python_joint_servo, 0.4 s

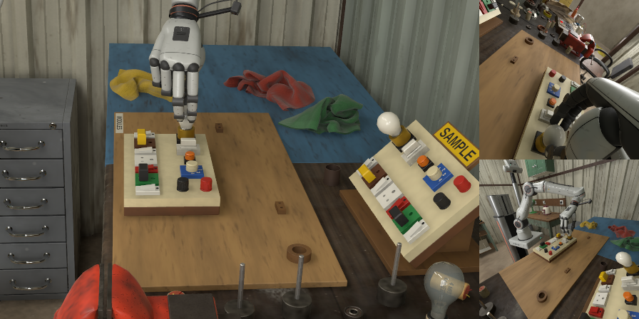R joints -12 27 77 -71 122 88, 616 -7 128, 1 -1 -100, -44 -90 0, 34, tips 20 38 176, 34 92 178, 9 94 177, -14 60 80, -31 59 72. Torso joints 329. Base. Camera 56 -1556 755, 37 83 -41, 92 -38 6
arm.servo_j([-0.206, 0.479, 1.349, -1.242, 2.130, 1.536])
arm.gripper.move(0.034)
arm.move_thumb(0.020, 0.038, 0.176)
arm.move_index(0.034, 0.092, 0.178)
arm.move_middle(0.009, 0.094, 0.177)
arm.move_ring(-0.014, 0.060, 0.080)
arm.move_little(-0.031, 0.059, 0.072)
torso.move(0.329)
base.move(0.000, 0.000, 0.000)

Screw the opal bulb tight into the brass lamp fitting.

arm.servo_j([-0.169, 0.583, 1.198, -1.299, 2.389, 1.562])
arm.gripper.move(0.020)
arm.move_thumb(0.026, 0.050, 0.174)
arm.move_index(0.032, 0.085, 0.176)
arm.move_middle(0.009, 0.089, 0.176)
arm.move_ring(-0.015, 0.061, 0.080)
arm.move_little(-0.030, 0.059, 0.073)
